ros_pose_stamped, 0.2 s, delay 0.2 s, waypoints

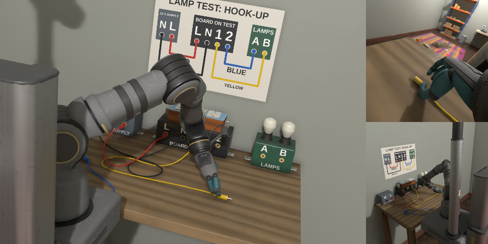R 399 -290 21, 13 -45 -88, -97 -23 -3, 14, tips 14 21 91, 14 58 91, 5 36 62. Base. Camera -638 -376 596, 92 19 -35, 25 -96 13
pose: {position: {x: 0.3988, y: -0.2901, z: 0.0214}, orientation: {x: 0.759, y: -0.605, z: 0.198, w: 0.137}}
gripper: {position: 0.0137}
thumb: {thumb_x: 0.0142, thumb_y: 0.0207, thumb_z: 0.0906}
index: {index_x: 0.0144, index_y: 0.0577, index_z: 0.0912}
middle: {middle_x: 0.0054, middle_y: 0.0363, middle_z: 0.0619}
base: {forward: 0.0000, left: 0.0000, turn_left: 0.000}

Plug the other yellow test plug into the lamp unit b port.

pose: {position: {x: 0.3999, y: -0.2991, z: -0.0011}, orientation: {x: 0.755, y: -0.608, z: 0.202, w: 0.137}}
gripper: {position: 0.0138}
thumb: {thumb_x: 0.0141, thumb_y: 0.0206, thumb_z: 0.0906}
index: {index_x: 0.0146, index_y: 0.0570, index_z: 0.0908}
middle: {middle_x: 0.0054, middle_y: 0.0366, middle_z: 0.0616}
base: {forward: -0.0001, left: 0.0000, turn_left: 0.000}
